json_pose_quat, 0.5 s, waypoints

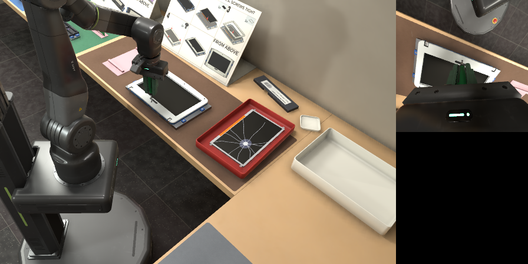R 290 216 81, -1 -1 -100, -93 37 0, 17. Base. Camera 370 -765 900, 7 69 -72, 100 -4 5
{"arm": {"position": [0.290, 0.216, 0.081], "rotation": [0.005, 0.561, -0.828, 0.001], "gripper": 0.017}, "base": [0.000, 0.000, 0.000]}

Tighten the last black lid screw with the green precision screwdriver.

{"arm": {"position": [0.291, 0.216, 0.084], "rotation": [0.001, 0.809, -0.588, 0.004], "gripper": 0.000}}
